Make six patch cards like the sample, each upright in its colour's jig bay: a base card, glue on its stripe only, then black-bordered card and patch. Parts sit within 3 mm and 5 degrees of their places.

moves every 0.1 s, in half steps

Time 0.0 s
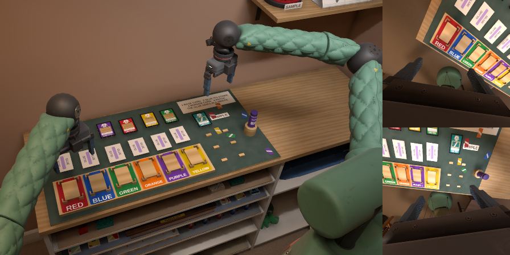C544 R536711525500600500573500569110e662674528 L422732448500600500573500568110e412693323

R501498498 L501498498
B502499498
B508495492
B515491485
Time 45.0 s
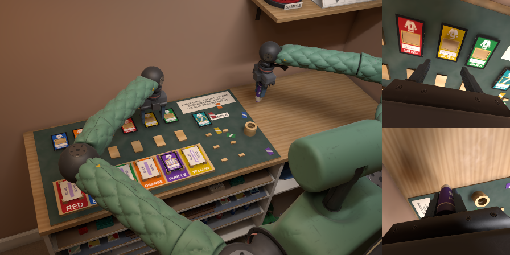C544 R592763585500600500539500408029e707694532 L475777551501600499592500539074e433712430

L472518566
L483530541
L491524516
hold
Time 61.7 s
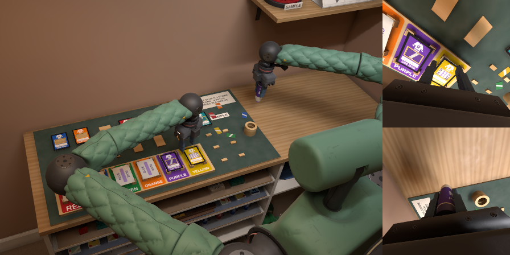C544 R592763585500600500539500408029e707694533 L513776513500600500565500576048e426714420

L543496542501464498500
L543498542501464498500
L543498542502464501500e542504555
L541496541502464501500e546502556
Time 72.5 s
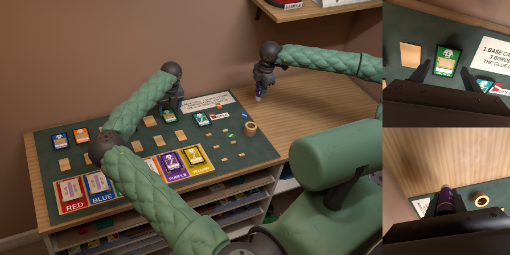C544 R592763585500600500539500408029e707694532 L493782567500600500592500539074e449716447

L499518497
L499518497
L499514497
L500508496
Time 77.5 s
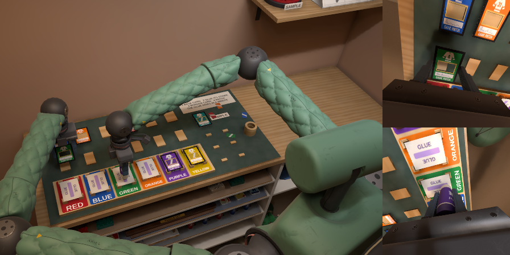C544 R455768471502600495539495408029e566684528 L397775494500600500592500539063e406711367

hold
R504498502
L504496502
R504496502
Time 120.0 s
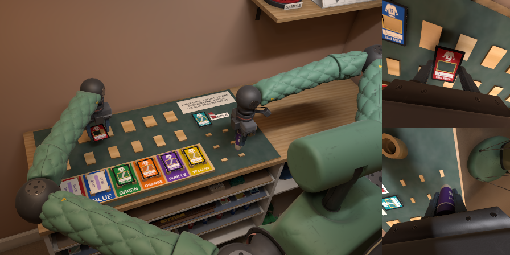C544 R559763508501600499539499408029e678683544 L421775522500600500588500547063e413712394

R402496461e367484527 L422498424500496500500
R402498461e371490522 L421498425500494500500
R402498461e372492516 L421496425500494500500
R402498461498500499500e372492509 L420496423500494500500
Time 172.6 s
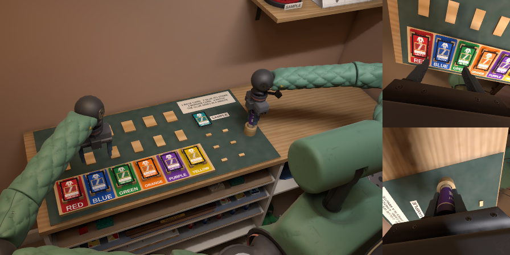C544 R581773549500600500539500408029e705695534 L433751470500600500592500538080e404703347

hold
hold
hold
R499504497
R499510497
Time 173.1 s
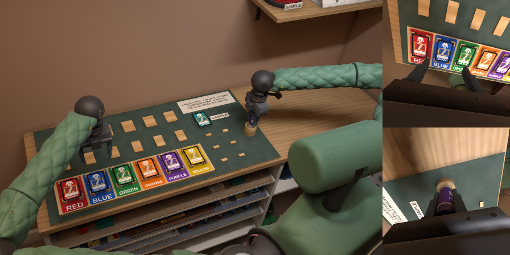C544 R581773549500600500539500408029e705696534 L433751470500600500592500538080e404703347

R501514498499500502500
R501518498499500502521
Re489500506
L500498500
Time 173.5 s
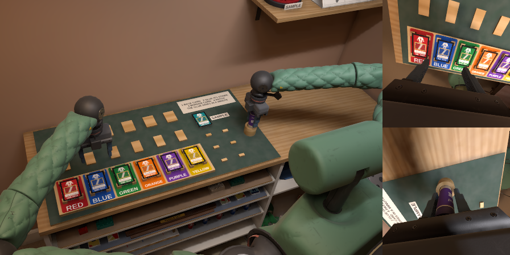C544 R581775549501600500539500408048e704695534 L433751470500600500592500538080e404703347

L501496498
hold
hold
hold
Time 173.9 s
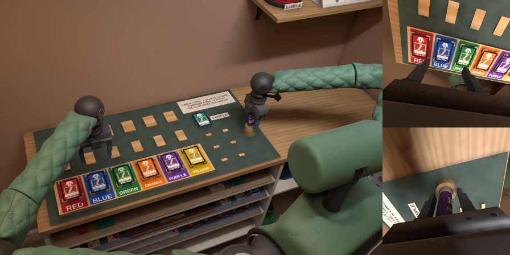C544 R581776549500600500539500408050e705696534 L433750470500600500592500538080e404703347

hold
hold
hold
R501486498
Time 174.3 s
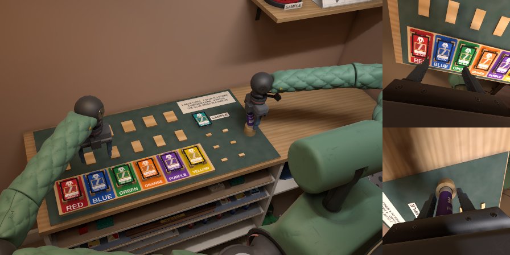C544 R581776549500600500539500408050e705696534 L433751470500600500592500538080e404703347

R501472498
R501456498
R499440497
R499424497
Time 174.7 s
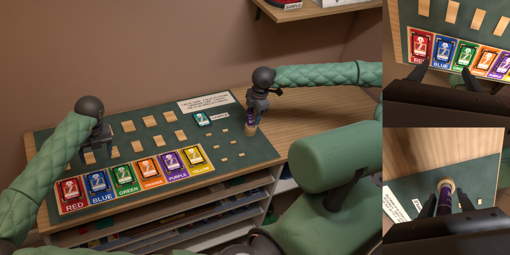C544 R581769549500600500539500408050e706694533 L433750470500600500592500538080e404703347

R502418496e496474498
R501426498e491474501
R501444498e490482502
R501458498e490488504
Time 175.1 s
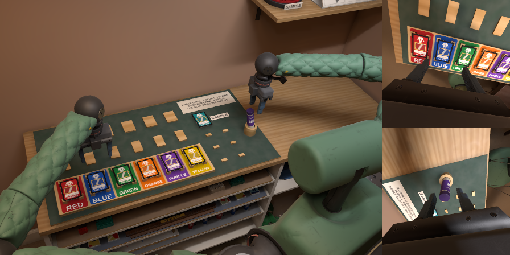C544 R581753549500600500539500408050e707689532 L433750470500600500592500538080e404703347

R501468498e490490504
R501482498
hold
hold
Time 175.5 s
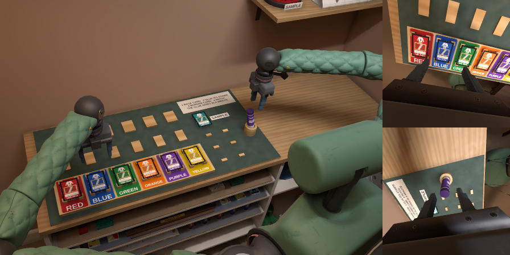C544 R581748549500600500539500408050e707688532 L433751470500600500592500538080e404703347

R499496497
hold
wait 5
R499498497
hold
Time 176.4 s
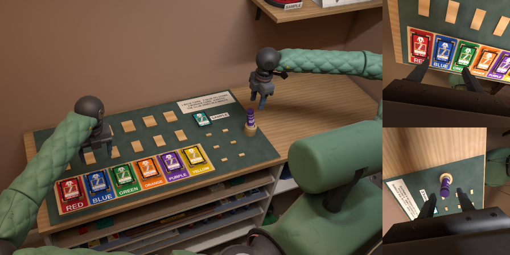C544 R581748549500600500539500408050e707688532 L433751470500600500592500538080e404703347

hold
R501496498
hold
hold
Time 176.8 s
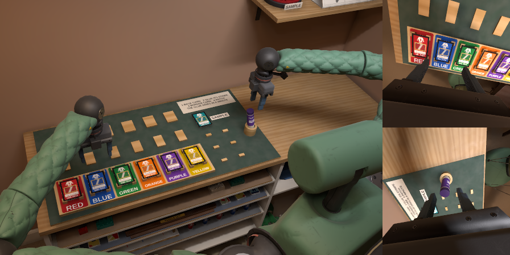C544 R581748549500600500539500408050e707688532 L433751470500600500592500538080e404703347

hold
hold
hold
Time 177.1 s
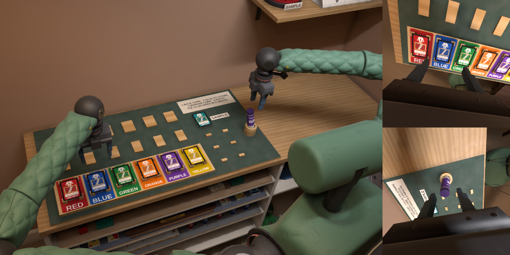C544 R581748549500600500539500408050e707688532 L433751470500600500592500538080e404703347

hold
hold
hold
hold
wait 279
done
